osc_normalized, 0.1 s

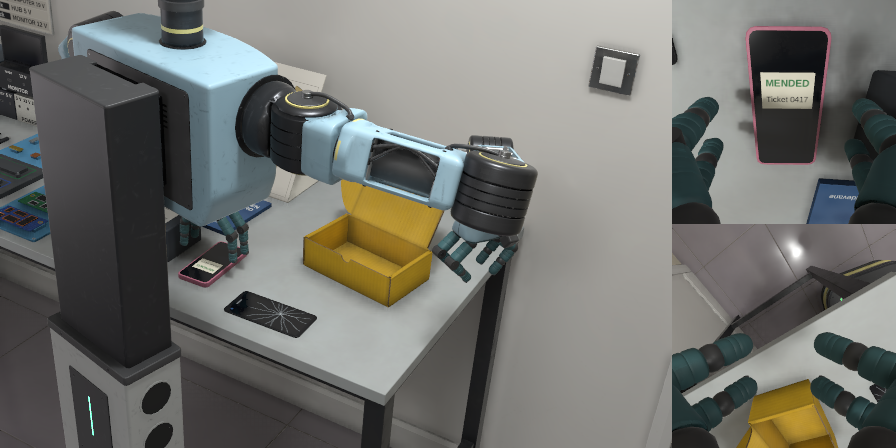R 379 -345 164, 0 0 -100, -94 34 0, 39, tips 19 -28 112, 19 27 112, -19 27 112, -19 -28 112. L 242 167 54, -1 0 -100, -25 97 0, 100, tips 19 59 131, 19 -57 131, -19 -60 131, -19 60 131. Base. Camera -745 -1016 986, 65 57 -50, 68 -73 5

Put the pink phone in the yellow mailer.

[0.000, 0.000, 0.000, 0.000, 0.000, 0.000, 0.30, 0.000, 0.000, 0.000, 0.000, 0.000, 0.000, 0.000, 0.000, 0.000, 0.000, 0.000, 0.000, 0.004, 0.003, -0.049, 0.000, 0.000, 0.000, -0.74, 0.000, 0.000, 0.000, 0.000, 0.000, 0.000, 0.000, -0.008, -0.001, 0.000, 0.000, 0.000, 0.000, 0.000, 0.000]
